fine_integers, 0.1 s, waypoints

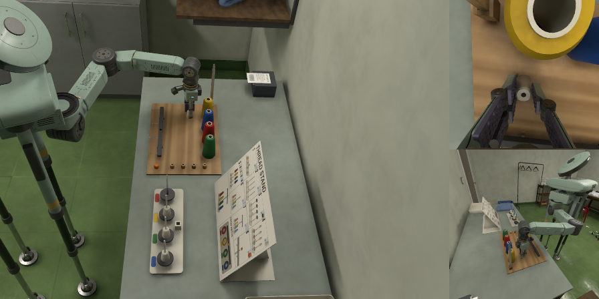R 764 109 847, 0 0 -100, -22 -98 0, 23. Base. Camera 230 -1210 2187, 33 58 -74, 91 -41 8
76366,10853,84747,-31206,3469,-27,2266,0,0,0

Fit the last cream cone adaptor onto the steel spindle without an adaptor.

76114,10421,86747,-31199,3475,-36,1577,9,-13,0
